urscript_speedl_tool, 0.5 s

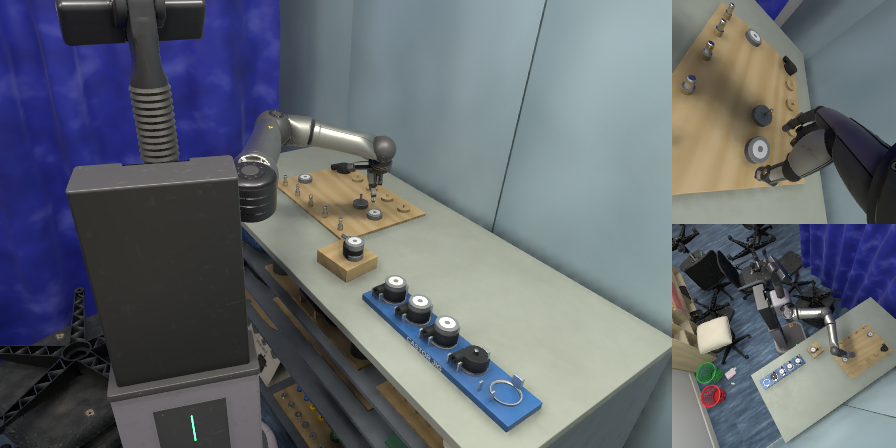R 134 658 1312, 3 100 0, -2 0 100, 42, tips 13 2 105, 13 76 105, 5 37 62, -8 34 55. Base. Camera 763, 2 51 86, 100 -4 0

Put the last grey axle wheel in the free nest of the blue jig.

speedl(in_tool([0.034, 0.126, 0.054, -0.01, 0.05, -0.06]), a=5)
rq_move(121)
set_thumb([0.000, 0.000, 0.000])
set_index([0.000, 0.000, 0.000])
set_middle([0.000, 0.000, 0.000])
set_ring([0.000, 0.000, 0.000])
set_base([0.000, 0.000, 0.000])
